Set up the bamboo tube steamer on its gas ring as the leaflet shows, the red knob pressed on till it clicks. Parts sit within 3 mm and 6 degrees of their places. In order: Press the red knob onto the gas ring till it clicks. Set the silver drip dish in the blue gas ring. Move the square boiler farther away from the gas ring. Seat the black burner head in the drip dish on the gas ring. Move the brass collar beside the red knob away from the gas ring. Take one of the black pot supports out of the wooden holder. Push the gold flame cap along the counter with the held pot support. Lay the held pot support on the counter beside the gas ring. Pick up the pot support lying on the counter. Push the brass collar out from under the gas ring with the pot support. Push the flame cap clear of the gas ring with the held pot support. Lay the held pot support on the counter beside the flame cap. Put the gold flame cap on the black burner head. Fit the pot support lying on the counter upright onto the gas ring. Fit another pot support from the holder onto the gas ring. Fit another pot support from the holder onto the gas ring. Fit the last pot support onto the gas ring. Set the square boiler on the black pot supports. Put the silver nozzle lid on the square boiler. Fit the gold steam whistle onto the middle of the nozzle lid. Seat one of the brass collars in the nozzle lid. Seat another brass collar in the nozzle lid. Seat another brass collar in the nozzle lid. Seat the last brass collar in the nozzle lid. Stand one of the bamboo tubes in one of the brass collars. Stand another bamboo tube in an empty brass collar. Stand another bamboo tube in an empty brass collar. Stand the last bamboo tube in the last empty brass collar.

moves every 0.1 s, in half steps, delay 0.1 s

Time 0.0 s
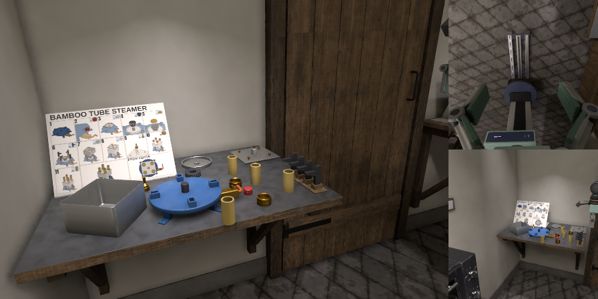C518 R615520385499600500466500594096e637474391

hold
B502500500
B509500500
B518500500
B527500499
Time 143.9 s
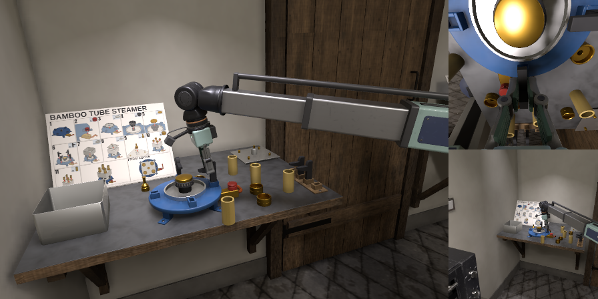C518 R484579459516599505468500595016e498526448

hold
hold
R500490500
R500470500
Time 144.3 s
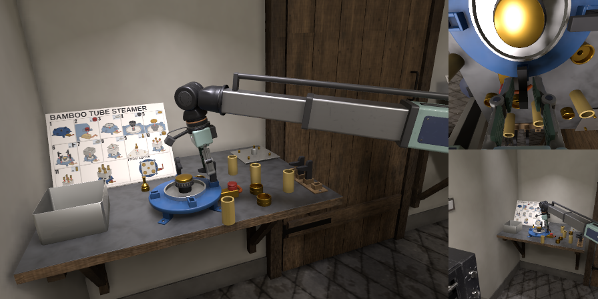C518 R484579459516599506468500595028e498526448

R507452502
R519440506
R546446516499500503500
R579462528
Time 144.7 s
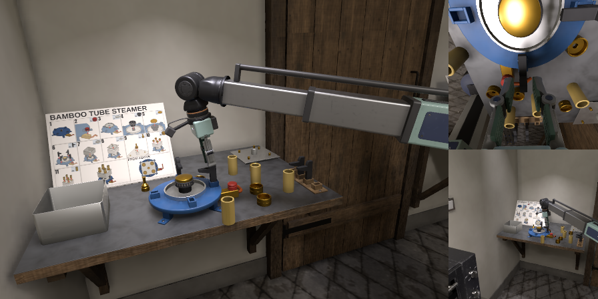C518 R486571459516599506468500595028e499520448

R609482539498500505500
R625494544498500507500
R629500544496500508500
R629502544496500508500
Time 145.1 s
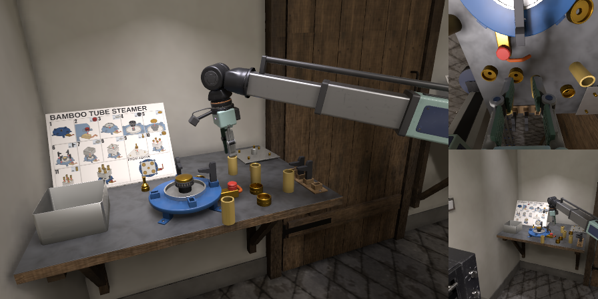C518 R507568467512599504468500595028e523516455

R628502545496500508500
R628502547499500509500
R628502547499500509500
R628504545499500509500
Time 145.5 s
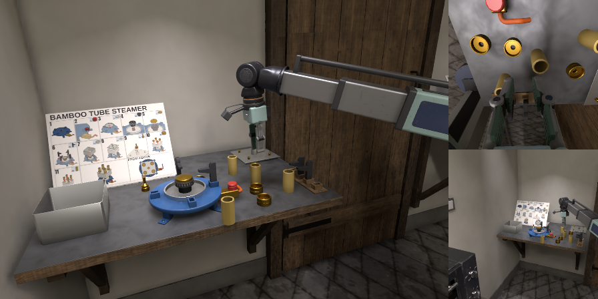C518 R529568475506600502468500595028e547516462

R628506545498500507500
R628508545498500507500
R618514542498500505500
R603522536498500505500
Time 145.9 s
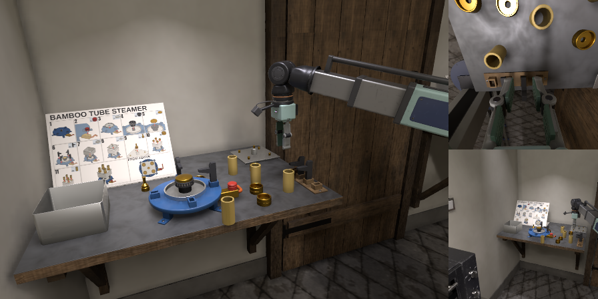C518 R551569483501600501468500595028e570518468

R579528526
R550532517
R526526508
R510516505
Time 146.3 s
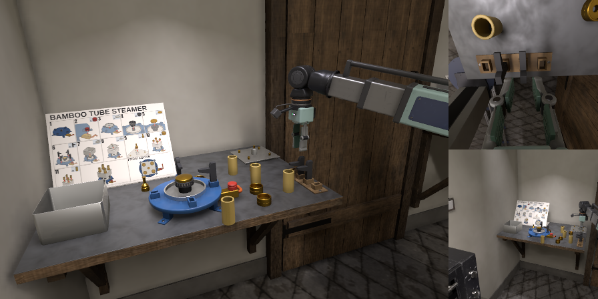C518 R562574486500600500468500595028e581522471

hold
hold
hold
R499518498
R500538500
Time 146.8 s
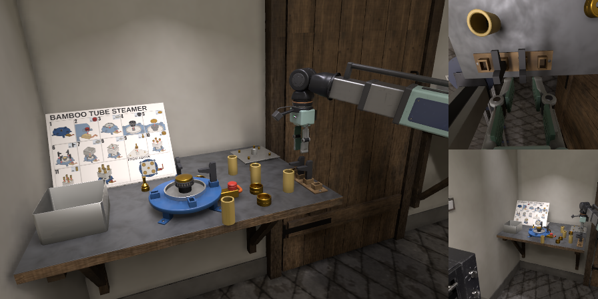C518 R562575487500600500468500595028e581523471

R500556500
R500560500
R500552500
R500540500
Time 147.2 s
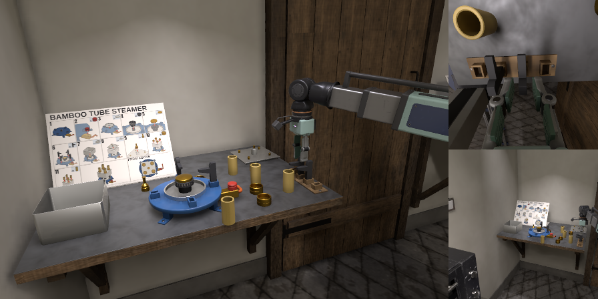C518 R562584487500600500468500595028e581530471

R500522500
hold
hold
R500500500500500500472
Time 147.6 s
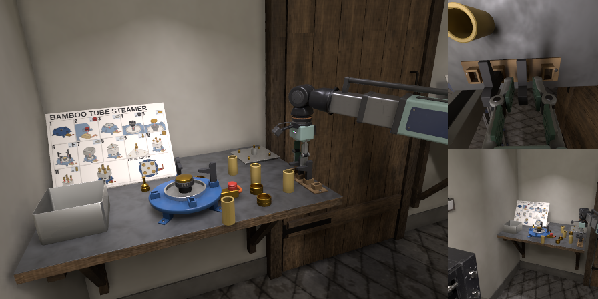C518 R562588487500600500468500595028e581534470

hold
hold
hold
hold
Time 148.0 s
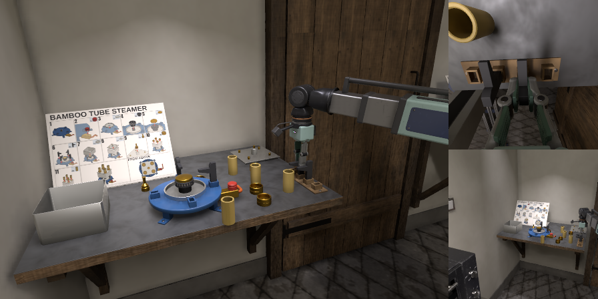C518 R562588487500600500468500595012e581534470

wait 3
R500484500
R500466500
R500450500
R499442498
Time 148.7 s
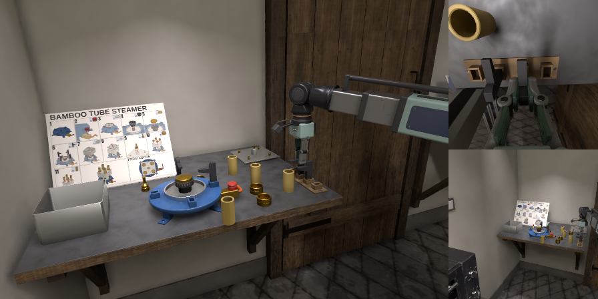C518 R562584487500600500468500595012e581530470

R497442497
R489444491500504500500
R465444478500514500500
R439446464500526500500
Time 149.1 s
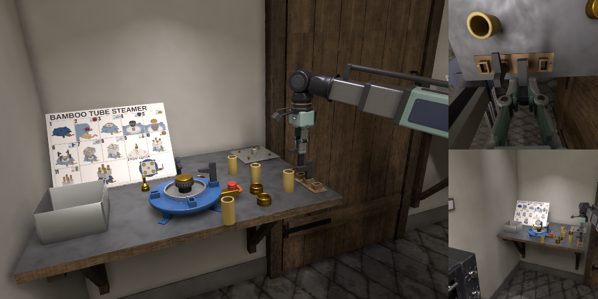C518 R560574485500600500470500596012e579522469

R417456450500536500500
R406472443500542500500
R406486442499544503500
R409494445499546503500
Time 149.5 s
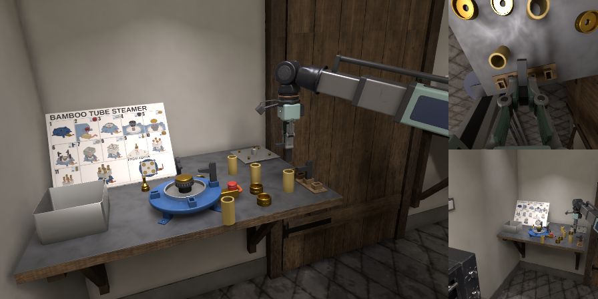C518 R545568476500600500493500600012e565517462

R414498447499546503500
R417500448500546500500
R419500450500544500500
R422502451500544500500
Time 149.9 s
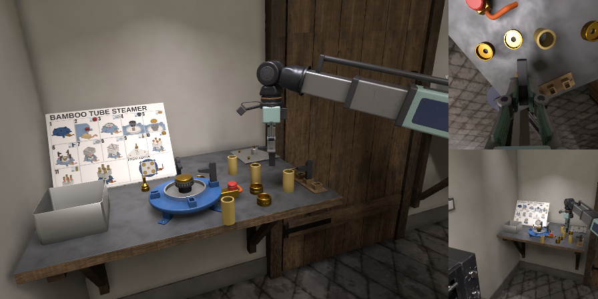C518 R532568468500600500518500598012e555516457

R422502453498544501500
R425502454498546501500
R425500454500546500500
R424500452501546502500
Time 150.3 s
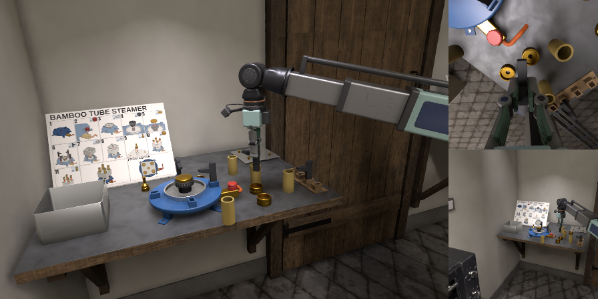C518 R517568459500600500546500589012e539516449

R422500453501544502500
R422500453500544500500
R420500452498544501500
R419500450500546500500
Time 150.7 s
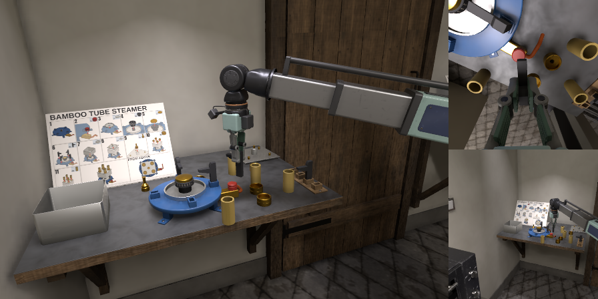C518 R504569451500600500568499573012e526516442

R417500448500546500500
R412500446500546500500
R406502443499544503500
R404504442499542503500
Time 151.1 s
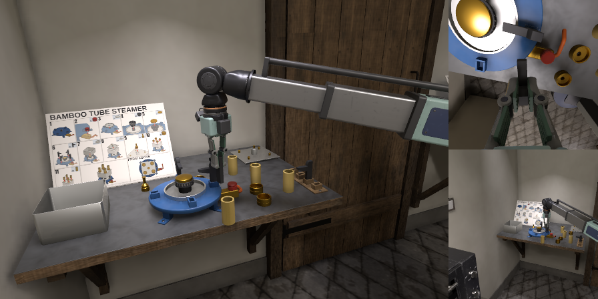C518 R488569441500600500586500551012e512516435

R411508444500536500500
R422512453500530500500
R446516466500520500500
R468518479
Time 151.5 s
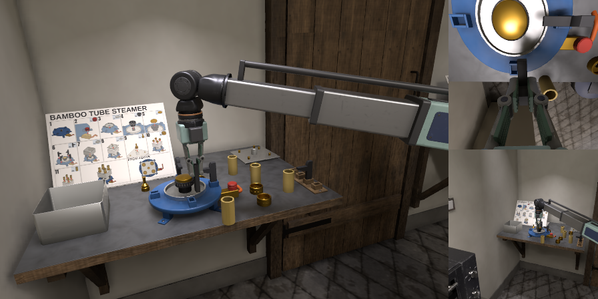C518 R475571433500600500594499535012e500517429

R486514490
hold
hold
hold
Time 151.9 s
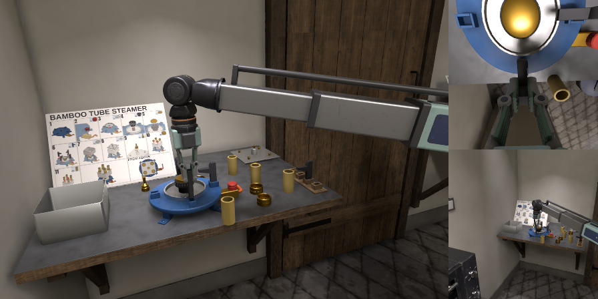C518 R473573431500600500594500533012e497520427

R500508500500502500500
R500518500
R500526500
R500526500
R500524500
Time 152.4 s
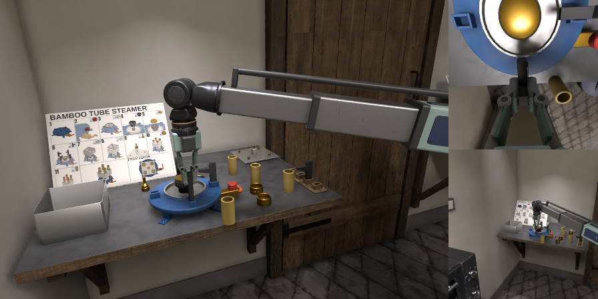C518 R472576431500600500595500532012e497523427

R500520500
R500514500
hold
hold
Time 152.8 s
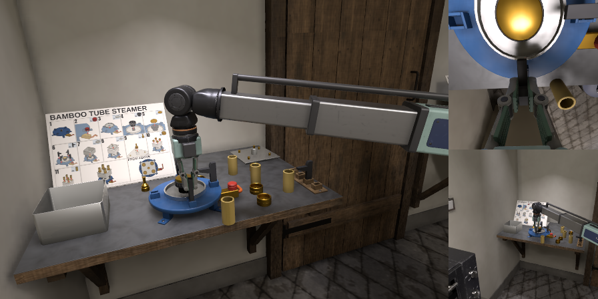C518 R472579431500600500595500532012e497525426

R500502500500500500516
hold
hold
hold
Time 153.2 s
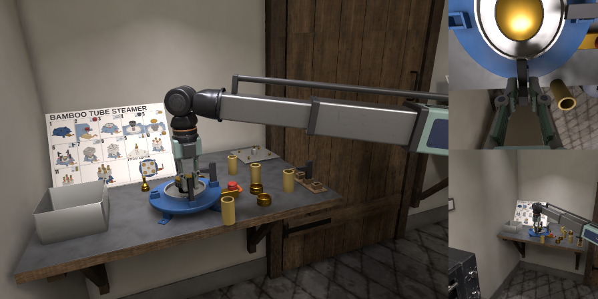C518 R472580431500600500595500532026e497526427

R500496500
R500480500
R503460501
R510442503500496500500
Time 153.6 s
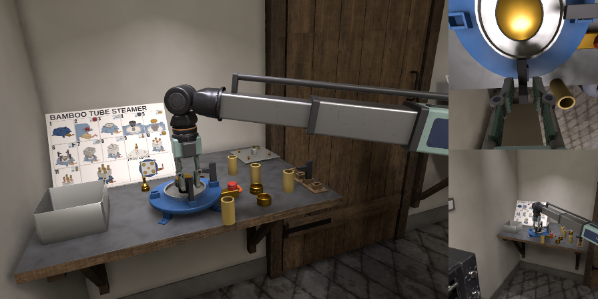C518 R472578431500600500595500532028e497525426

R523436511500492500500
R555450525500480500500
R586472542500468500500
R606490550500458500500
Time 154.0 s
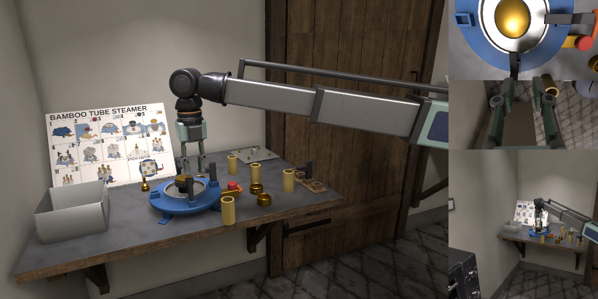C518 R480568435500600500591500541028e504515430

R608500549500454500500
R601504548500454500500
R596506545500454500506
R591506543500452500500
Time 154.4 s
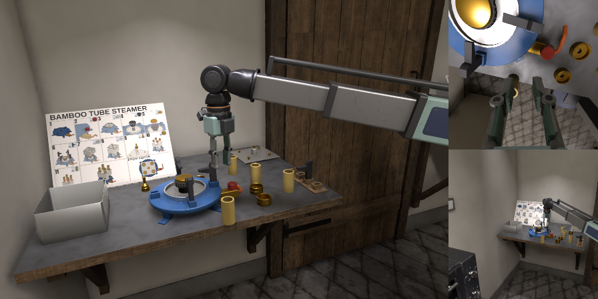C518 R499568444500600500576501565028e522516437

R588504541502452499500
R585504538502452499500
R583504539502452499500
R581506540499452498500
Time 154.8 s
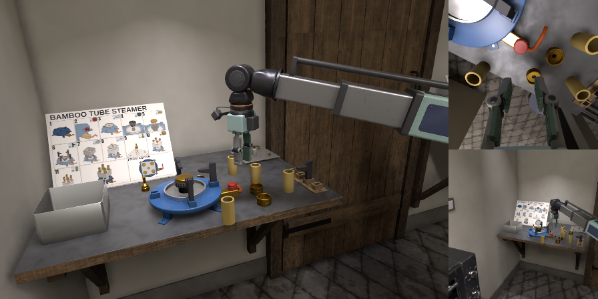C518 R512569450499600500557500582034e533517441

R581506540499452498500
R583504539499454498500
R583504539500454500500
R585504538500452500500
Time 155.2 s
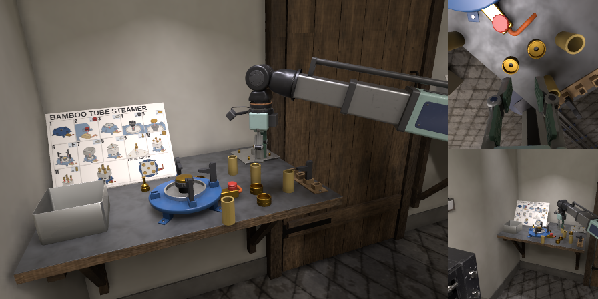C518 R526570457500600500532500595034e547518446

R586506540502452499500
R588506541502452499500
R593506544502452499500
R599508546500452500500
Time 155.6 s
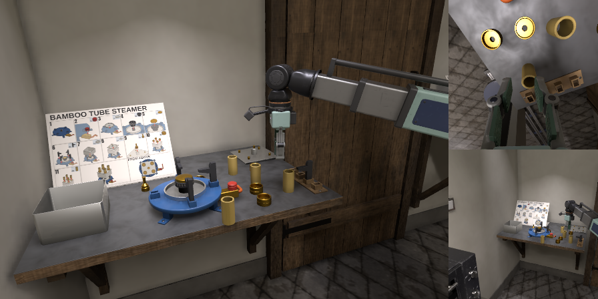C518 R543571465500600500500500600034e565519453

R601508548500454500500
R596512545500460500500
R586514542502466499500
R566518532501476497500
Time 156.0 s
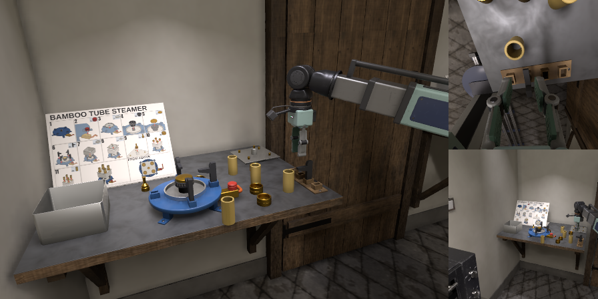C518 R560573473499600500475500597034e580521459

R546518522501484497500
R523514511
hold
R503502501
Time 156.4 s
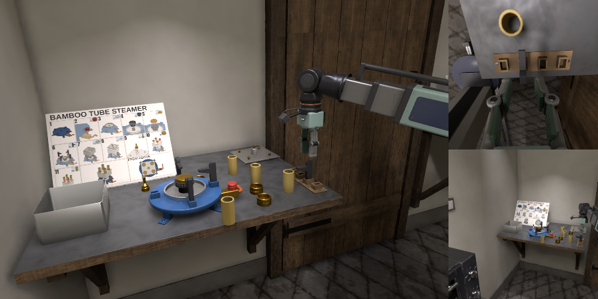C518 R566575476500600500468500595034e585523461

R500500500500500500500
hold
R500502500
R500518500
R502538499500498500500
R502554499
